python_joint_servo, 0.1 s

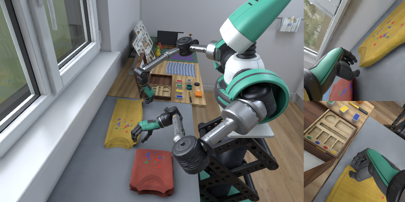R joints 89 45 -103 87 84 -89 -135, 503 -281 51, 41 -21 -89, -91 -8 -40, 27, tips 15 26 124, 21 67 126, 4 68 125, -13 68 121, -27 70 109. L joints 66 36 -99 116 -4 -96 91, 473 100 52, 34 28 -90, -93 -6 -37, 26, tips 15 -26 124, 21 -67 126, 4 -68 125, -13 -68 121, -28 -69 109. Torso joints 235. Base. Camera 356 834 783, 7 -83 -56, -99 -11 4
right.servo_j([1.556, 0.784, -1.793, 1.512, 1.471, -1.552, -2.350])
right.gripper.move(0.027)
right.move_thumb(0.015, 0.026, 0.124)
right.move_index(0.021, 0.067, 0.126)
right.move_middle(0.004, 0.068, 0.125)
right.move_ring(-0.013, 0.068, 0.121)
right.move_little(-0.027, 0.070, 0.109)
left.servo_j([1.152, 0.628, -1.725, 2.029, -0.072, -1.673, 1.590])
left.gripper.move(0.026)
left.move_thumb(0.015, -0.026, 0.124)
left.move_index(0.021, -0.067, 0.126)
left.move_middle(0.004, -0.068, 0.125)
left.move_ring(-0.013, -0.068, 0.121)
left.move_little(-0.028, -0.069, 0.109)
torso.move(0.235)
base.move(0.000, 0.000, 0.000)

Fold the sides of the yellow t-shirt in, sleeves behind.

right.servo_j([1.584, 0.808, -1.776, 1.553, 1.487, -1.592, -2.340])
right.move_thumb(0.015, 0.025, 0.124)
left.servo_j([1.169, 0.642, -1.698, 2.082, -0.048, -1.709, 1.560])
left.move_little(-0.028, -0.070, 0.110)
